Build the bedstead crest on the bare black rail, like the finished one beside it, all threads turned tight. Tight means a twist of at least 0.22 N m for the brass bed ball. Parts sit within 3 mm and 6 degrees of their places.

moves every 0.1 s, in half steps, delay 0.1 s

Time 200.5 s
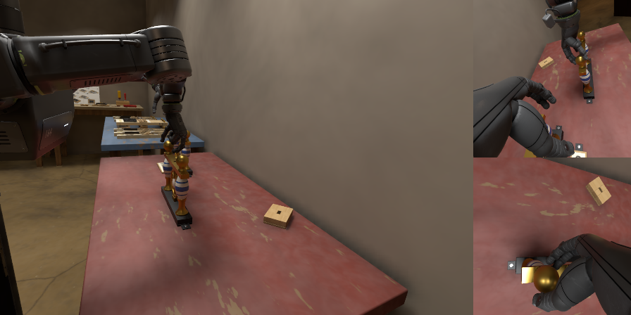C516 R448549451448585507584553487043t513511605i520567605m505567606r492534552l482534547e465486376 L423527508485596475415500552058t512496604i520426605m505426605r492466556l482467550e342492505

R497498508502372500500r500500502e496520513
R493498507502372498500r500500503l501499503e493518515
R491498507502372498500
R489500506500372500500
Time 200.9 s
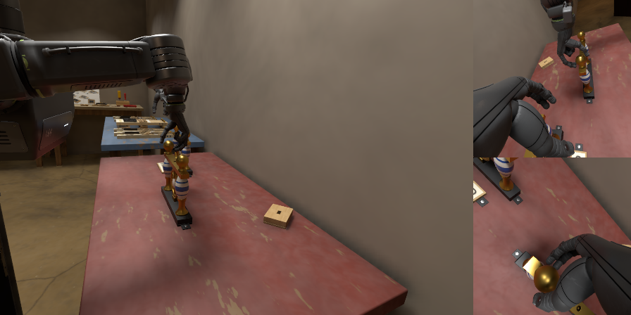C516 R448549452457585470570553549043t513511604i520567605m505567606r492534555l482533549e465489378 L423527508485596475415500552058t512496604i520426605m505426605r492466556l482467550e342492505

R489500504500372500500
R488498502500374500500e489522516
R488498498502374500500e487502518
R487498496502372500500e487496516
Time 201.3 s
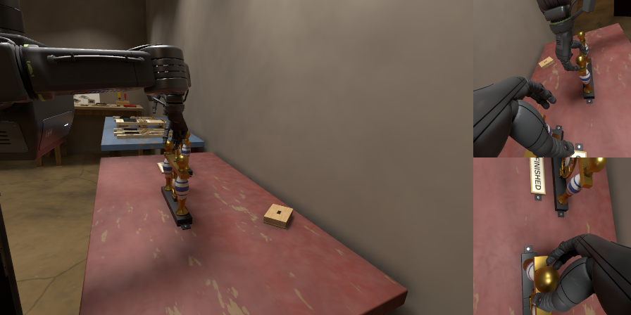C516 R447549452489585448517553583043t513511604i520567605m505567606r492534556l482533550e463493381 L423527508485596475415500552058t512496604i520426605m505426605r492466556l482467550e342492505

R487498494500372500500e488500514
R487498494500372500500e490508513
R489500492500372500500e490498509
R491500490500372500500e493496505
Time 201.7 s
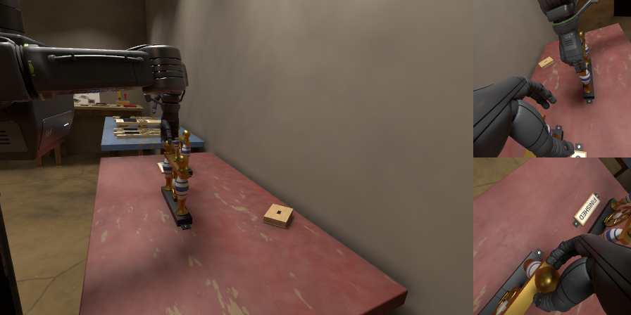C516 R446549452527585455455553572043t513511604i520567605m505567606r492534556l482533550e461492383 L422527508485596475415500552058t512496604i520426605m505426605r492466556l482467550e342492505

R492498487500372500500e495494503
R492498487500374500500e498496500
R494498485500374500500e501492496
R498498486500374500500e501484494
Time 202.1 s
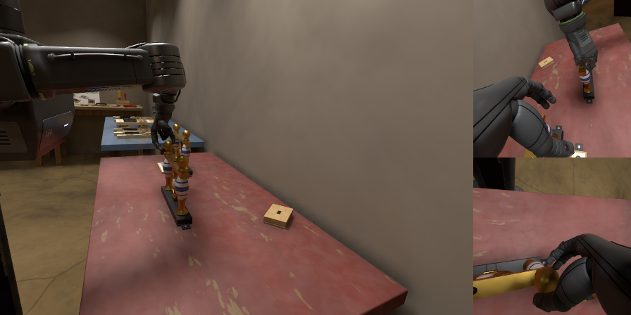C516 R446549451551585486418553522043t513511604i520567605m505567606r492534556l482533550e461491383 L423527508485596475415500552058t512496604i520426605m505426605r492466556l482467550e342492505

R500498486500372500500e501478492
R502500486500372500500e501476492
R504500487500384500500e501478492
R504498488500404500500e501482494
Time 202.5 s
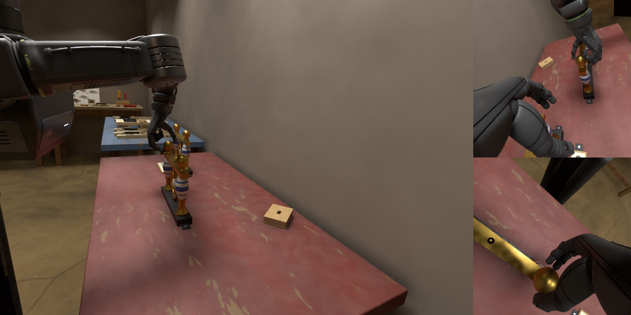C516 R446549451546585525425553459043t513511604i520567605m505567606r492534556l482533550e461488382 L423527508485596475415500552058t512496604i520426605m505426605r492466556l482467550e342492505

R503498492500434500500e501490496
R501498496500464500500
hold
hold
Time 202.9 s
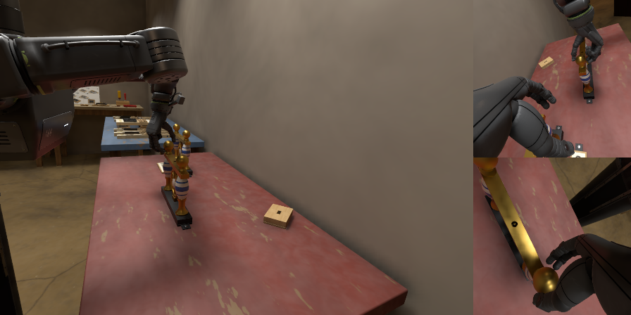C516 R446549450534585540445553435043t513511604i520567605m505567606r492534556l482533550e462485380 L423527508485596475415500552058t512496604i520426605m505426605r492466556l482467550e342492505

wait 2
Rt500505500i500495500m500494500
hold
Rt500505500i500495500
Rt500499500i500494500m500494500
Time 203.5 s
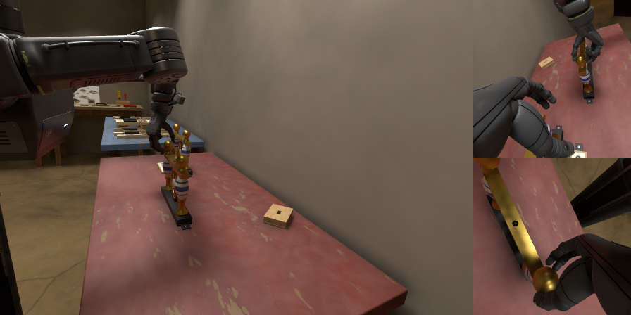C516 R446549450534585540446553435037t513514604i520563606m505563606r492534556l482533550e462485380 L423527508485596475415500552058t512496604i520426605m505426605r492466556l482467550e342492505

Rt500499500i500494500m500494500
Ri500494500m500494500
Ri500499500
R500498498500504500500t500509499i499496499m500496498r500500499
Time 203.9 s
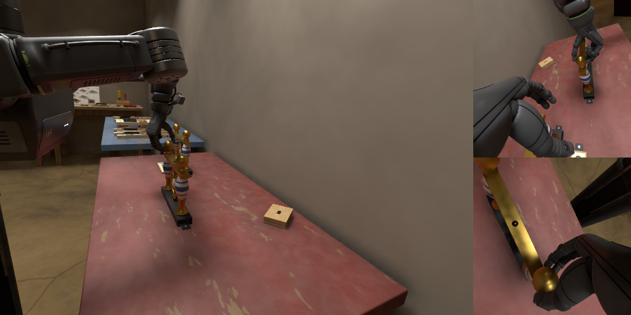C516 R446549450534585540446553435033t513513605i520558606m505558606r492534556l482533550e462485380 L423527508485596475415500552058t512496604i520426605m505426605r492466556l482467550e342492505

R498498500500522500500t501517497i499492498m500493497r500500497l500500498
R496498501500546500500t502523495i498489497m500490495
R493498503500580500500t502521495m499489495l501500498e488494514
R493498505500608500500t503522495i498488497m499487496r500500498l501500498
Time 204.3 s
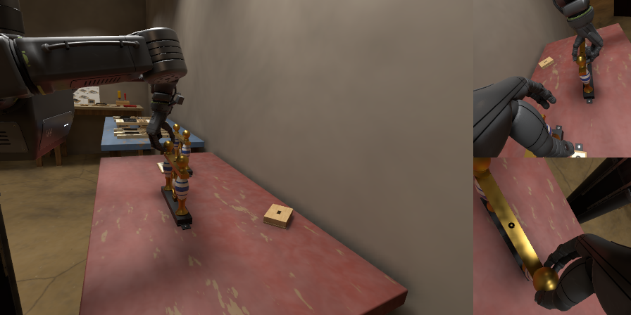C516 R446549450538585536439552441030t512515604i520557606m506557606r492534554l482533548e462486381 L423527508485596475415500552058t512496604i520426605m505426605r492466556l482467550e342492505

R494498509500624500500m499487496r500500498e489510516
R496498510500630500500r500500498l500500498e492514513
R498498510502632500500r500500498l500500498e498524510
R503498509500632498500e497514506
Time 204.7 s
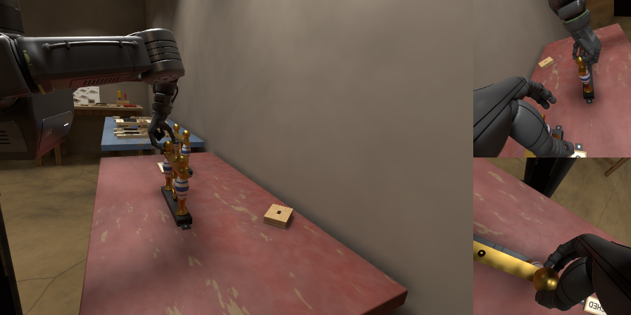C516 R446549451552585504415552492029t512515604i520557606m505557606r492534552l483533546e460486383 L422527508485596475415500552058t512496604i520426605m505426605r492466556l482467550e342492505

R505498509500632500500r500500498l500500498e497510506
R507498507500632500500e500508502
R508498503502632498500e504506499
R510498502502632498500t504521495r499501498l500501499e509512493
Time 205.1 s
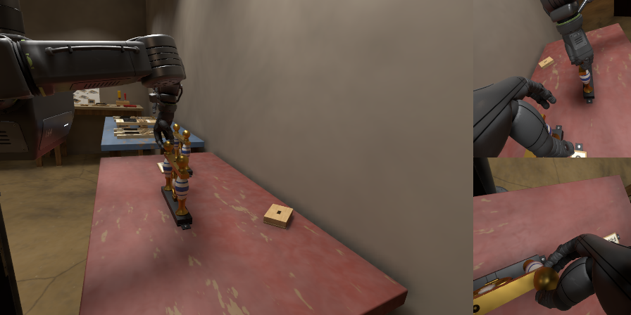C516 R446549452540585465434553554029t511516604i520557606m505557606r492533549l482533544e460488384 L422527508485596475415500552058t512496604i520426605m505426605r492466556l482467550e342492505

R510498500500632498500e508504491
R512498498500632500500e506494491
R511498494500632500500e510500487
R511498492500632500500
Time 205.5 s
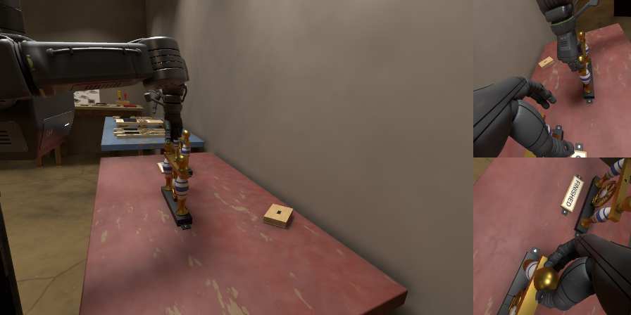C516 R447549452504585447492553585029t512516604i520557606m505557606r491534548l482534543e461489383 L423527508485596475415500552058t512496604i520426605m505426605r492466556l482467550e342492505

R510498489500632498500
R508498487500632498500
R507498485500632498500
R505498483500628500500e511496486
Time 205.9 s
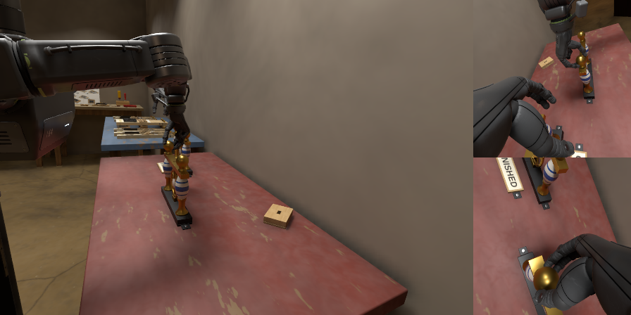C516 R448549452466585460554553566029t512516604i520557606m505557606r491534548l482534543e463487379 L423527508485596475415500552058t512496604i520426605m505426605r492466556l482467550e342492505

R501498484500610500500
R498498486498586500500
R498498489498552500500
R497498491498526500500
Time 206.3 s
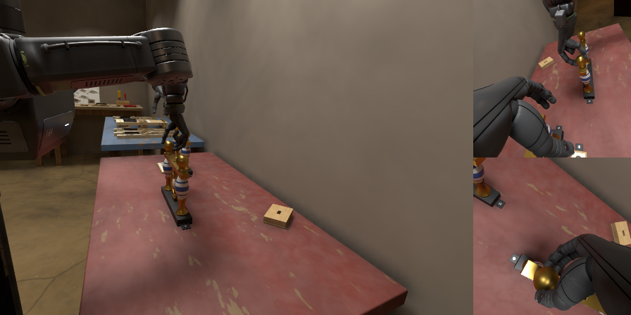C516 R448549452449585490583552518029t512516604i520557606m505557606r491534548l482534543e465486377 L423527508485596475415500552058t512496604i520426605m505426605r492466556l482467550e342492505

hold
hold
hold
R497498493500522500500t505525493i498486495m500486494r500501499l500501500
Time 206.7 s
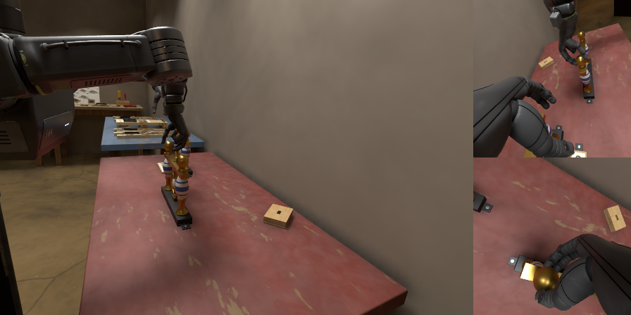C516 R448549451448585496585552507029t512516604i520557606m505557606r491534548l482534543e465486377 L423527508485596475415500552058t512496604i520426605m505426605r492466556l482467550e342492505

R495498491500544500500t505529491i498483494m500484493
R496498489500560500500
R496498489500562502500r500501500
R495498491500544502500t507530491m498483493
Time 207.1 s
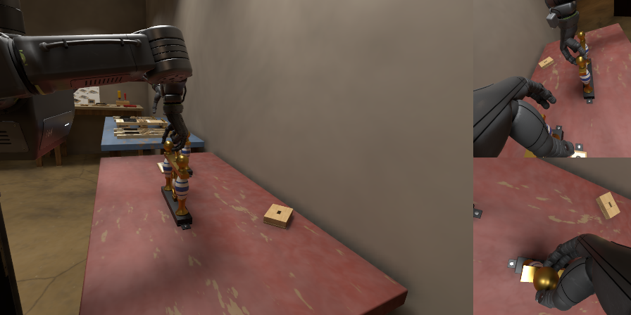C516 R448549451448585507585552490028t511516604i521556605m506557606r491535547l482535543e465485376 L423527508485596475415500552058t512496604i520426605m505426605r492466556l482467550e342492505

R495498493500524500500
hold
hold
Rt509529490i496484494
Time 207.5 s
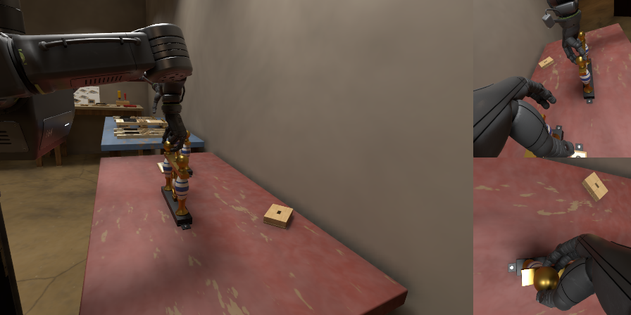C516 R448549451450585517581552474028t510516604i522556605m505557606r492536547l482535543e465485376 L423527508485596475415500552058t512496604i520426605m505426605r492466556l482467550e342492505

hold
R497498495498508502500
R495498493498526502500e493490505
R495498491500542500500
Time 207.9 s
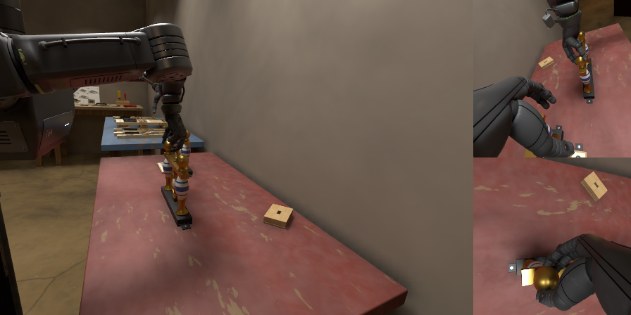C516 R448549451450585517581552473028t511517604i521557605m505557606r492536547l482535543e465485376 L423527508485596475415500552058t512496604i520426605m505426605r492466556l482467550e342492505

R495498491500552500500
R495498491500544500500
R495498493498528500500
Rt510529490i496483494
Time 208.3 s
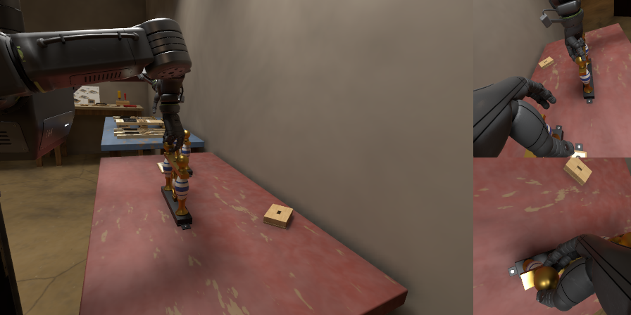C516 R448549451456585530571553454028t510517604i521557605m505557606r492536547l482535543e464483376 L423527508485596475415500552058t512496604i520426605m505426605r492466556l482467550e342492505

hold
R497498495500502502500
hold
Rt512529490
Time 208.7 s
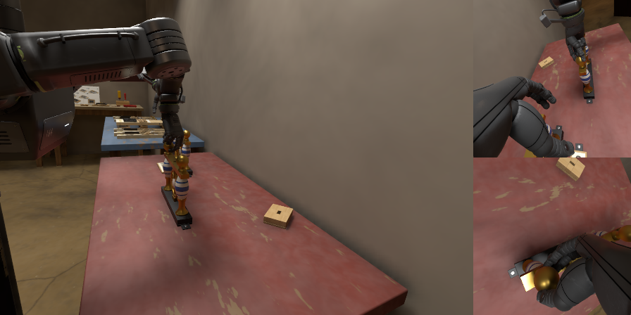C516 R448549451458585531569552450027t510517604i521557605m505557606r492536547l482535543e464483376 L423527508485596475415500552058t512496604i520426605m505426605r492466556l482467550e342492505

R497498493500508500500
R497498493500514500500
R497498493500518500500
R497498493498520502500
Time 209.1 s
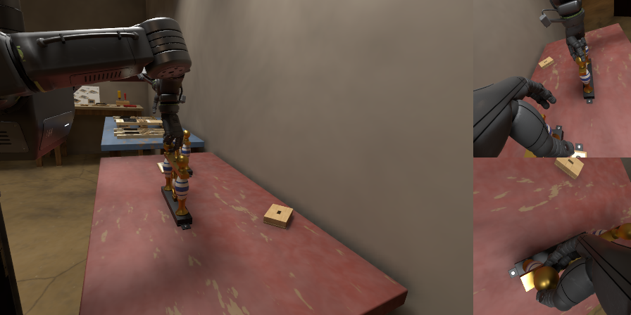C516 R448549451459585533567553448028t511517604i521557605m505557606r492536547l482535543e464482376 L423527508485596475415500552058t512496604i520426605m505426605r492466556l482467550e342492505

hold
hold
R497498495500504500500
hold
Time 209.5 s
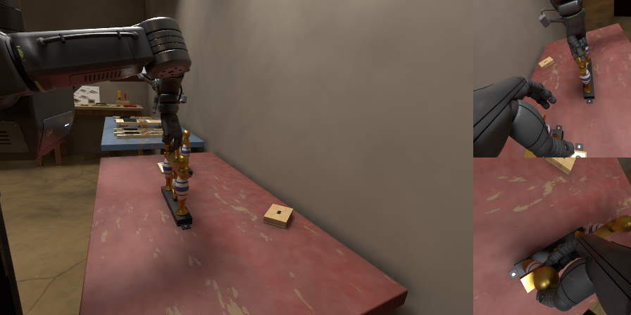C516 R448549451462585536563553442028t511517604i521557605m505557606r492536547l482535543e464482376 L423527508485596475415500552058t512496604i520426605m505426605r492466556l482467550e342492505

hold
Rt513530490i497482494
Rt507516497i498491498m500491497
Rt499500500i499500500m500499500
Rt500499500i499501500m500501500
Rt500499500i500501500m500502500
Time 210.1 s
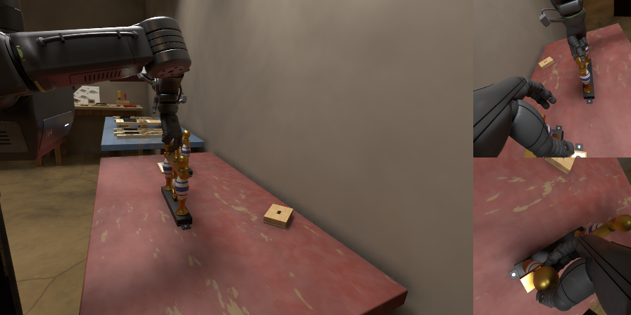C516 R448549450462585536562553442029t510516604i521557606m505557606r492536547l482535543e464482376 L423527508485596475415500552058t512496604i520426605m505426605r492466556l482467550e342492505

Rt501499500i500502500m500502500
Rt501498500i500502500m500502500
Rt502493499i499509499m500509499r500500501l500500501
Rt502491500i499512499m500512499r500498505l500499504
Rt501494500
